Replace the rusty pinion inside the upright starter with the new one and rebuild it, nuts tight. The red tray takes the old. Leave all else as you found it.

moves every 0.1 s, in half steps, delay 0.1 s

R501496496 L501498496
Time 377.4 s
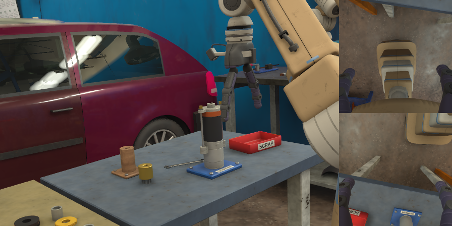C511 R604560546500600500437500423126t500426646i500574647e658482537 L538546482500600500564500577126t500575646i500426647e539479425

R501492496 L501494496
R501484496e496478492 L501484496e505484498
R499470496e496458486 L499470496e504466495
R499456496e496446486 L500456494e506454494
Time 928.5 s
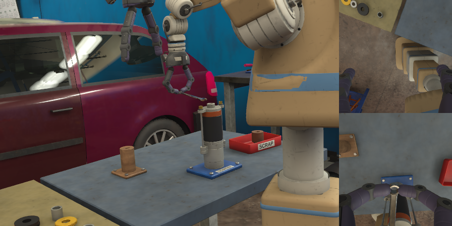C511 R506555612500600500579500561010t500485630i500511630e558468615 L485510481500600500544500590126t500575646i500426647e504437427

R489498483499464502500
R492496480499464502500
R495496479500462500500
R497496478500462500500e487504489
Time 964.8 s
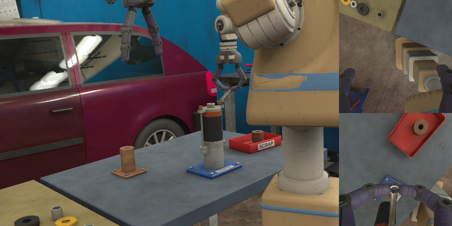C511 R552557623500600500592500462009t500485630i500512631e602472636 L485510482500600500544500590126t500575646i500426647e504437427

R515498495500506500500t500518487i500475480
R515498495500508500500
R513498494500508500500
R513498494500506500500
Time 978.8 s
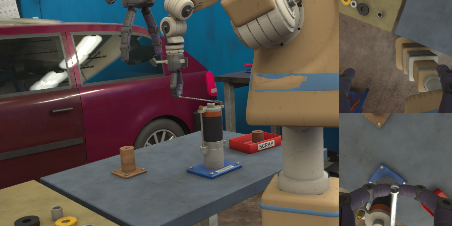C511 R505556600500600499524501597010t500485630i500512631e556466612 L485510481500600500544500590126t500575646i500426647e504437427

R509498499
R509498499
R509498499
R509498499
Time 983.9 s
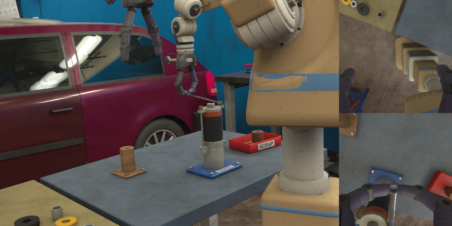C511 R513557613499600499561501579009t500485630i500511630e566468622 L485511481500600500544500590126t500575646i500426647e504437427

R513498511501508498500
R513498511500506500500
R513500511500506500500
R513500511500508500500
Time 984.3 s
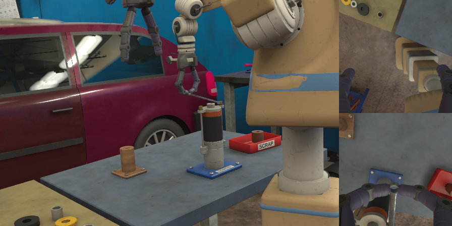C511 R514557614499600499565501576009t500484630i500511630e567468623 L485510481500600500544500590126t500575646i500426647e504437427

R515498512501508498500
R515498512503508499500
R515500512503508499500
R515500512500508500500
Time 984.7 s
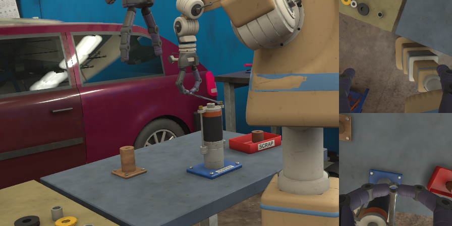C511 R516557615499600500569501573009t500484630i500510630e568469624 L485510481500600500544500590126t500575646i500426647e504437427

R515498512500508500500
R515498512501508498500
R515500512501508498500
R514500509500508500500
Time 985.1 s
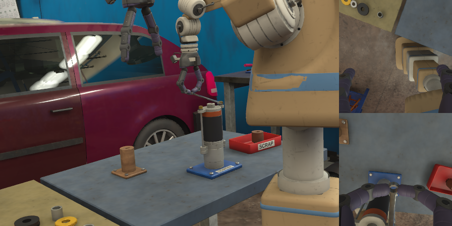C511 R517557617499600499573501569009t500484630i500510630e569469625 L485510481500600500544500590126t500575646i500426647e504437427

R514498509500508500500
R516498510501508498500
R516500510501508498500
R516500510500508500500
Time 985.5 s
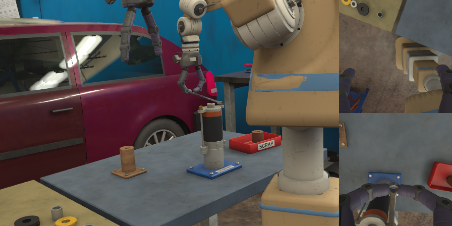C511 R518557618499600499576501565009t500484630i500510630e571469625 L485510481500600500544500590126t500575646i500426647e504437427

R516498510500508500500
R516498510501508498500
R516500510501508498500
R516500510500508500500
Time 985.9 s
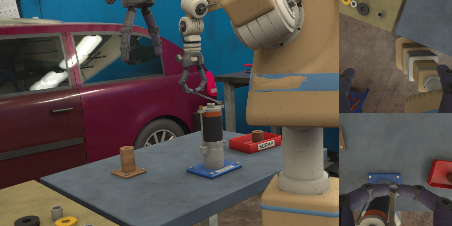C511 R520557619499600499580501560009t500484630i500510630e572469626 L485510481500600500544500590126t500575646i500426647e504437427

R516498510500508500500
R516498510503508499500
R516500510503508499500i500476480
R518500510501508498500
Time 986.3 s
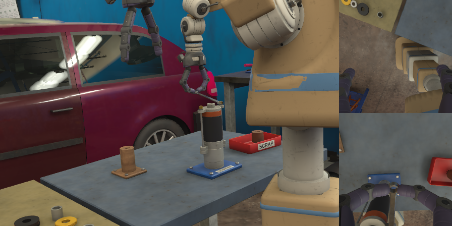C511 R521557620499600500583501556009t500484630i500510630e574470627 L485510481500600500544500590126t500575646i500426647e504437427

R502498501500498500500
hold
R504498501t500521486i500478481
hold
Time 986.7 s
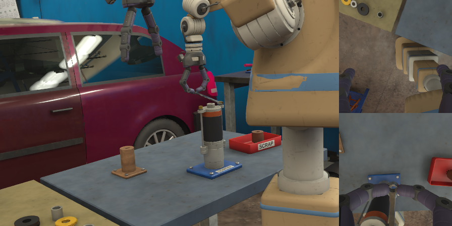C511 R521557620498600500582502557009t500483631i500509630e573470627 L485510481500600500544500590126t500575646i500426647e504437427

hold
hold
R507498505500500500500
R511498506500498500500
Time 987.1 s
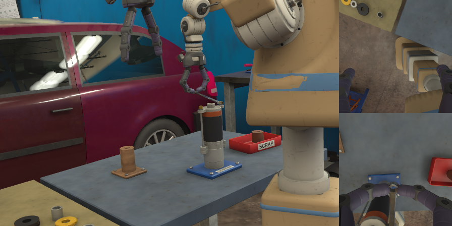C511 R521557620498600500582501557009t500484631i500510630e573470627 L485510481500600500544500590126t500575646i500426647e504437427

R511498506
R513498507500498500500
hold
hold
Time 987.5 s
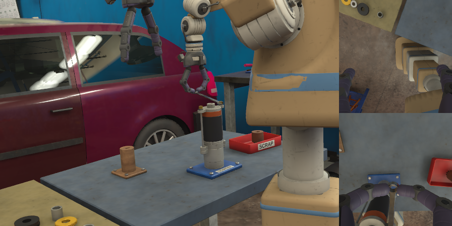C511 R521556620498600499581502558009t500483631i500510630e574470628 L485511481500600500544500590126t500575646i500426647e504437427

R506500502501496498500
R499500497501492498500
R490502492500488500500
R484500490500486500500
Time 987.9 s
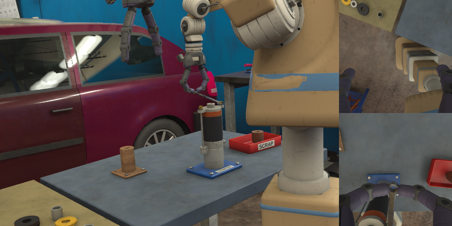C511 R520557619499600500580501561009t500484631i500510630e572470626 L485510481500600500544500590126t500575646i500426647e504437427

R486498493500488500500
R488496498
hold
R500498500500498500500
